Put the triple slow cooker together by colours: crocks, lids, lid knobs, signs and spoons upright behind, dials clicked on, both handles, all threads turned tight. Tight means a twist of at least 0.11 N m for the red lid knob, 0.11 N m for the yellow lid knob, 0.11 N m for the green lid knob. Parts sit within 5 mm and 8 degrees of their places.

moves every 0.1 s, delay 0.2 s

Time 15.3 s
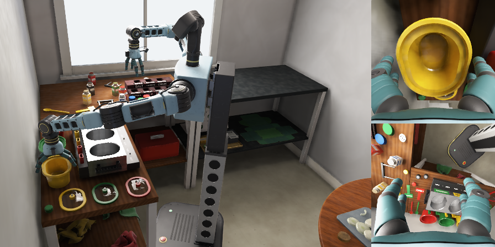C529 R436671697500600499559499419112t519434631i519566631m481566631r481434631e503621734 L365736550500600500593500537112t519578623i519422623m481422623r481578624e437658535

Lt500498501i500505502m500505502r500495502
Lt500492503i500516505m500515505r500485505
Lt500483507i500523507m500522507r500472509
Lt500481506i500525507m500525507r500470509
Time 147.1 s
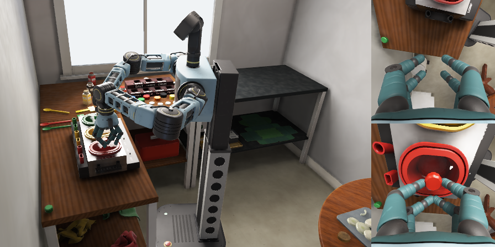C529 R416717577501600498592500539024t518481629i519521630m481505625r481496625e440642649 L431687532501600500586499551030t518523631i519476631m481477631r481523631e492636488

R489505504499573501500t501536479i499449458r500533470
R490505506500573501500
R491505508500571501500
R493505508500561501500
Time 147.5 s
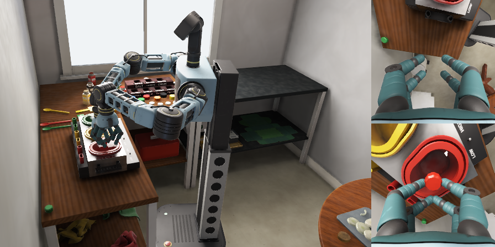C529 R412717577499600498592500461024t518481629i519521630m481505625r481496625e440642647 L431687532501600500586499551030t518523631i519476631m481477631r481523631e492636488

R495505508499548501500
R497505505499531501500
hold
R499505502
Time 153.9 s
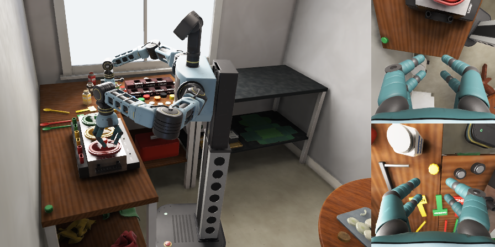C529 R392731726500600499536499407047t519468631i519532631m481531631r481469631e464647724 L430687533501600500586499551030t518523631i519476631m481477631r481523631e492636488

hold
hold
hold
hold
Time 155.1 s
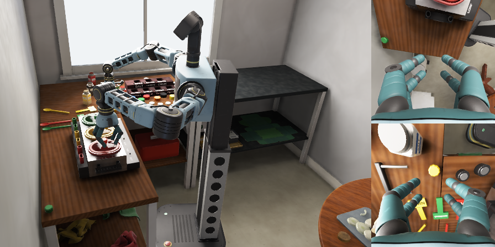C529 R392734726500600500536500407047t519468631i519532631m481531631r481469631e463648723 L430687533501600500586499551030t518523631i519476631m481477631r481523631e492636488

R503526498t500507498i500490498m500490498r500510498
R503533498t500499501i500502501m500502501r500497501
R503534498i500509502m500509502
R502530498
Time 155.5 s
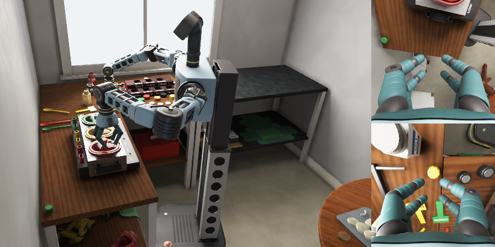C529 R393740725501600500536500407029t519476630i519521629m481521629r481480629e461650722 L430687533501600500586499551030t518523631i519476631m481477631r481523631e492636488

R501524499
R502518499
R501511499
hold
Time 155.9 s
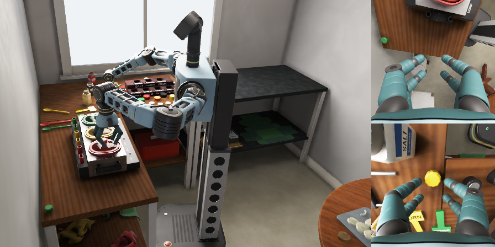C529 R393749725501600500536500407040t519472632i519528631m481528631r481472631e459654719 L430687533501600500586499551030t518523631i519476631m481477631r481523631e492636488

hold
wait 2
Rt500511500i500488500m500489500r500512500
Rt500511497i500485497m500485497r500516496
Rt500505500i500496500m500496500r500504500
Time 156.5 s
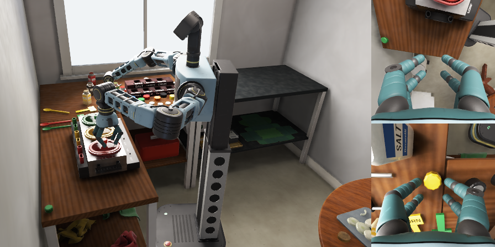C529 R393751725500600500536500407041t519471632i519529631m481528631r481471631e458656718 L430687533501600500586499551030t518523631i519476631m481477631r481523631e492636488

Rt500501500m500496500r500504500
Rt500513496i500481494m500485495r500516495
Rt500528487i500459478m500463479r500537478
Rt500538476i500447457m500453460r500547459
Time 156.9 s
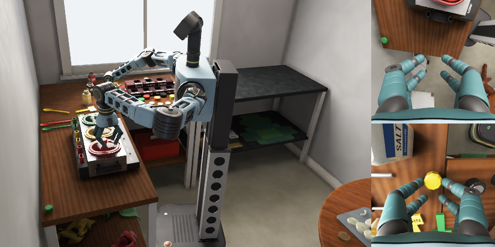C529 R393751725500600500536500407029t519478631i519523631m481519630r481481631e458656718 L430687533501600500586499551030t518523631i519476631m481477631r481523631e492636488

Rt500536478i500449459m500465470r500534469
R502495500t499534481i500450462m500468474r500532474
R502488500t499532482i500451464m500469475r500531475
R501476500500498501500m500470476r500530476
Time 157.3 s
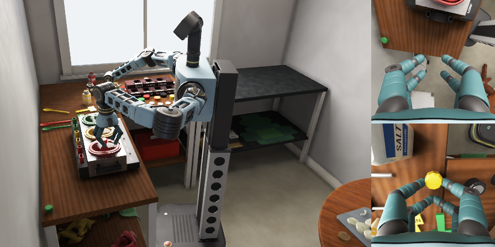C529 R393751725500600500536500407023t519482629i519521631m481505625r481496625e458656718 L430687533501600500586499551030t518523631i519476631m481477631r481523631e492636488

R501465500500495501500t500531483i500452465m500470477
R501453499500487500500i500452467m500471478r500529477
R501443499500474500500
R501437499500463500500t500530484i500453467r500528478
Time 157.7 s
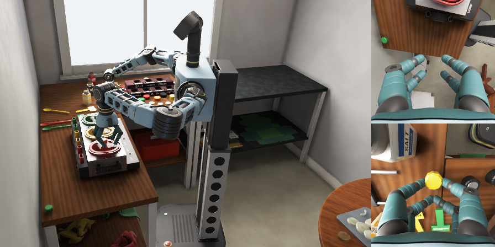C529 R393745725500600500538500407023t518482630i519521631m481505625r481496625e461653721 L430687533501600500586499551030t518523631i519476631m481477631r481523631e492636488

R501437499500456500500
R501439498500452500500i500453468m500472479
R502443496500451499500t501530485
R501448492500450499500
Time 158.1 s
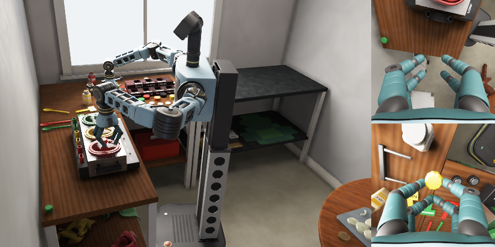C529 R393727725499600500566501425023t518482630i519521631m481505626r481496625e466646726 L430687533501600500586499551030t518523631i519476631m481477631r481523631e492636488

R501452486500450499500e503485500
R501458480500450500500
R501464473500450500500t499529485i500454469m500473480r500527479
R502472468500450500500
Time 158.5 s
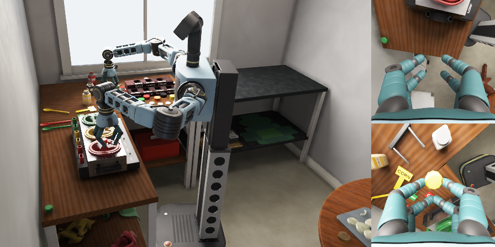C529 R393709723500600500596500471024t519482630i519521631m481505626r481496625e469642727 L430687533501600500586499551030t518523631i519476631m481477631r481523631e492636488

R502479464500451500500
R501485461500451500500
R501491460500451500500
R501494459500450500500
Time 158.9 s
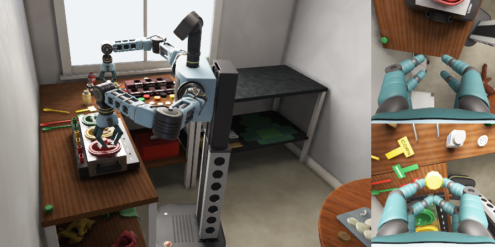C529 R394699714500600500596501526024t518481630i519521631m481505626r481496625e470638727 L430687533501600500586499551030t518523631i519476631m481477631r481523631e492636488

R502497459500450500500
R502498459500451500500e488495492
R502499460500451500500t501529486i499454468r500527480e487494491
R501499460500451500500e487493490
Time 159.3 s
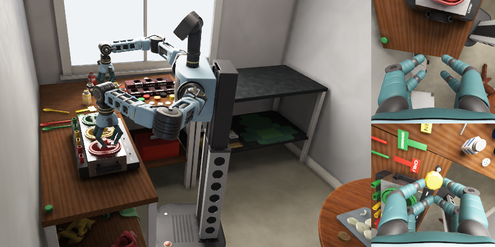C529 R394697699500600500563500578024t518481630i519521631m481505626r481496625e466637725 L430687533501600500586499551030t518523631i519476631m481477631r481523631e492636488

R501500460499451500500
R501500460499450500500i499454469
R501500460499450500500
R502499459500450500500i499455470m500474481r500526480
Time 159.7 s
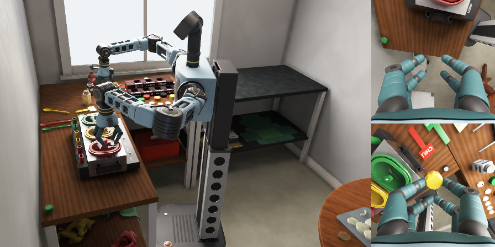C529 R395697686500600500513500599024t519481630i519521631m481505626r481496626e462636722 L430687533501600500586499551030t518523631i519476631m481477631r481523631e492636488

R502499459500451500500
R502499458500451500500
R501499458500451500500t500528487i499455470r500526481
R501499456499451500500e480496479
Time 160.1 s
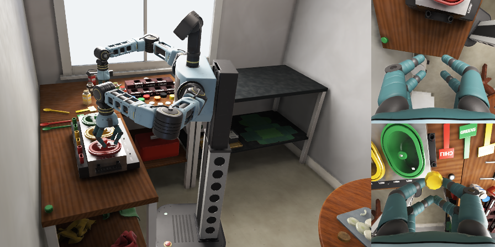C529 R396697675500600500465500594024t519481630i519521631m481505626r481496626e458635718 L430687533501600500586499551030t518523631i519476631m481477631r481523631e492636488

R501500456499451500500
R502499454499450500500
R502500453500450500500
R502499450500450500500i499455471m500475483r500525482
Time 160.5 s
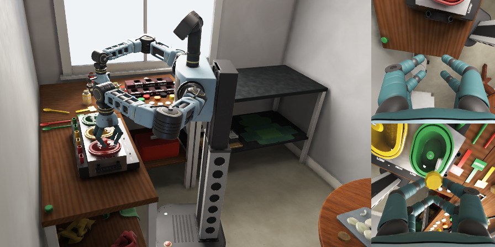C529 R396697659500600500417500556024t519481630i519521631m481505626r481496626e451634710 L430687533501600500586499551030t518523631i519476631m481477631r481523631e492636488

R501500447500451500500t500528487i499456471
R501499444499452500500i499456471
R501499441499453500500t500527487i499456471e479499459
R502502443499458500500
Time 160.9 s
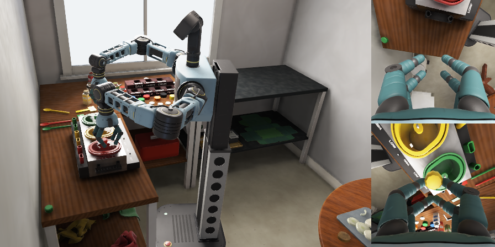C529 R397697643500600501400500503024t519481630i519521631m481505626r481496626e445635700 L430687532501600500586499551030t518523631i519476631m481477631r481523631e492636488

R502506448500466500500
R502510460500476500500
R502513475i499456470m500474482
R502513488
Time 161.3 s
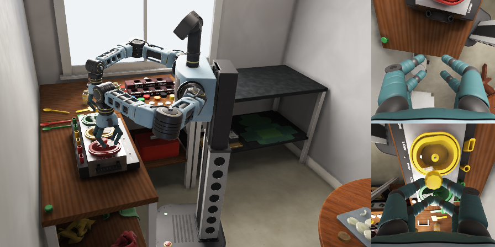C529 R398698624501600501409501459024t519481630i519521631m481505626r481496626e440635686 L430687532501600500586499551030t518523631i519476631m481477631r481523631e492636488

hold
R501504500
R501501501499500501500
hold
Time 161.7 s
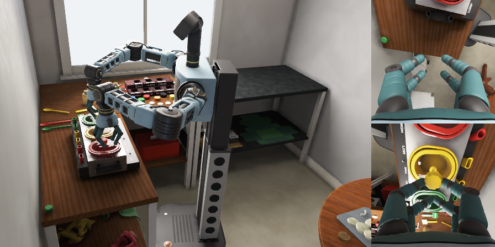C529 R398702620501600501412501452024t519481630i519521631m481505626r481496626e439637684 L430687532501600500586499551030t518523631i519476631m481477631r481523631e492636488

hold
R501505501
R501511502
R501520503501500500500
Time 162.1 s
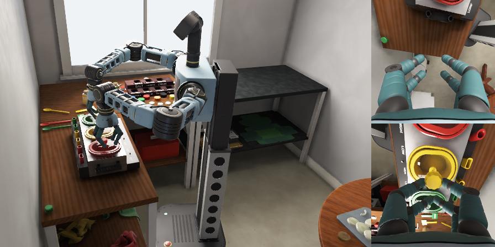C529 R398702620500600500412500452024t519481630i519521631m481505626r481496626e439637684 L430687532501600500586499551030t518523631i519476631m481477631r481523631e492636488

R501525503501500501500
R502525502
R502522502501500501500
R502518502
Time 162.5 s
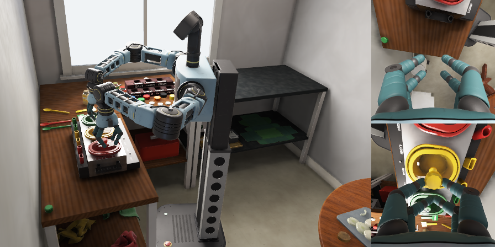C529 R398708620500600501412500452024t519481630i519521631m481505626r481496626e438640684 L430687532501600500586499551030t518523631i519476631m481477631r481523631e492636488

R501515501
R501513501
R501510501
R501506501
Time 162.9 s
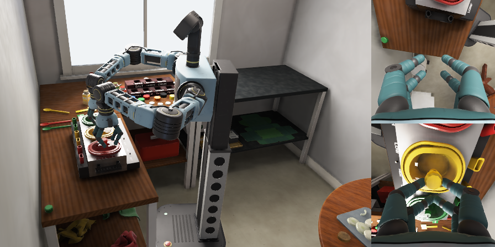C529 R398714620499600502412500452024t519481630i519521631m481505626r481496626e438643683 L430687532501600500586499551030t518523631i519476631m481477631r481523631e492636488

R501503501
hold
hold
R503501501500511500500
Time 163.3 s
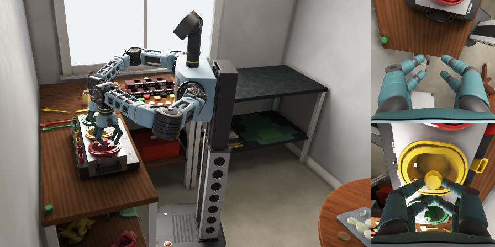C529 R398716620499600502412500452024t519481630i519520630m481505626r481496626e438643683 L430687532501600500586499551030t518523631i519476631m481477631r481523631e492636488

R505502502500524500500
R509502502500543500500
R511502501500558500500e500496500
R513502499500568500500t499529487i499456470m500474481r500526481
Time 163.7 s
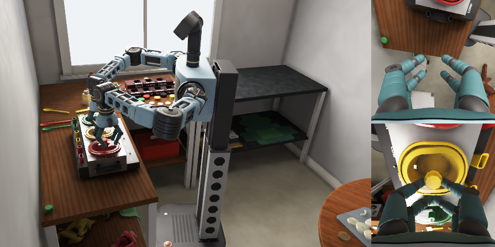C529 R399717621499600502404500471024t519480630i519520630m481505626r481496626e438643684 L431687532501600500586499551030t518523631i519476631m481477631r481523631e492636488

R513502497500572500500
R512502495500574499500
R511502493500574499500
R509502491500575499500i499457471m500475482r500525482
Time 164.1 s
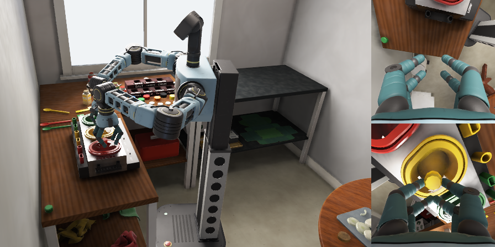C529 R403717620500600501411500545024t518480630i519520630m481505626r481496626e438642685 L431687532501600500586499551030t518523631i519476631m481477631r481523631e492636488

R507502489500575499500e498497491
R504502488500575499500t501528487i499458472m500476483
R501502488500574499500
R498502488500574499500i499458472r500524483
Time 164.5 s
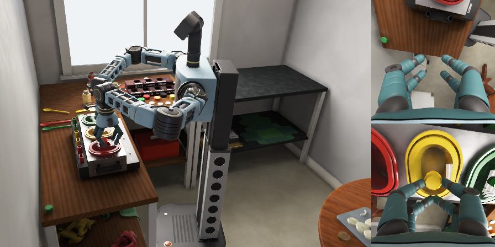C529 R406717617502600500463500593024t518480631i519520630m481505626r481496626e438641684 L431687532501600500586499551030t518523631i519476631m481477631r481523631e492636488

R496502489500574500500
R494502490500574500500
R492502492500574500500
R490502494500575499500e498498487
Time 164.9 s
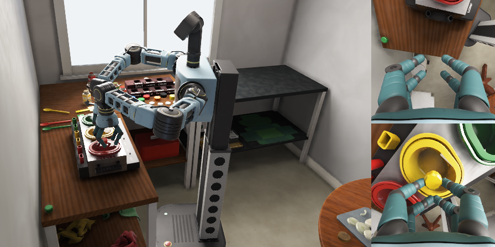C529 R405717613502600499542500591024t519480631i519520630m481505626r481496626e438640680 L431687532501600500586499551030t518523631i519476631m481477631r481523631e492636488

R489502496499575500500e498496488
R488502499499575500500
R488502502499574500500
R488502504500574500500i499458472m500475483
